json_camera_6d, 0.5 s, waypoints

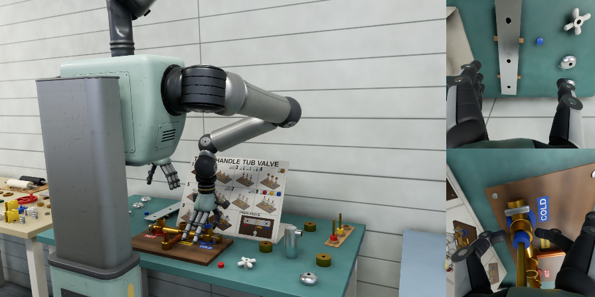R -52 291 1276, 3 98 18, -56 16 -81, 44, tips 0 -32 129, 23 102 129, 0 30 131, -23 103 129. L -271 153 1617, 4 98 18, -85 -6 52, 126, tips 0 76 145, 23 -73 146, 0 -74 147, -23 -75 147. Base. Camera 545, -4 -99 -17
{"right": {"position": [-0.052, 0.291, 1.276], "rotation": [0.825, 0.080, -0.560, -0.565, 0.163, -0.809], "gripper": 0.044, "thumb": [0.000, -0.032, 0.129], "index": [0.023, 0.102, 0.129], "middle": [0.000, 0.030, 0.131], "ring": [-0.023, 0.103, 0.129]}, "left": {"position": [-0.271, 0.153, 1.617], "rotation": [-0.526, 0.171, -0.833, -0.850, -0.059, 0.524], "gripper": 0.126, "thumb": [0.000, 0.076, 0.145], "index": [0.023, -0.073, 0.146], "middle": [0.000, -0.074, 0.147], "ring": [-0.023, -0.075, 0.147]}, "base": [0.000, 0.000, 0.000]}

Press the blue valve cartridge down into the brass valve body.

{"right": {"position": [-0.053, 0.262, 1.271], "rotation": [0.823, 0.072, -0.563, -0.567, 0.159, -0.808], "gripper": 0.045, "thumb": [0.000, -0.032, 0.129], "index": [0.023, 0.102, 0.130], "middle": [0.000, 0.030, 0.131], "ring": [-0.023, 0.102, 0.129]}, "left": {"position": [-0.269, 0.153, 1.619], "rotation": [-0.526, 0.170, -0.834, -0.850, -0.060, 0.524], "gripper": 0.126, "thumb": [0.000, 0.075, 0.145], "index": [0.023, -0.074, 0.146], "middle": [0.000, -0.074, 0.147], "ring": [-0.023, -0.074, 0.147]}, "base": [0.000, 0.000, 0.000]}
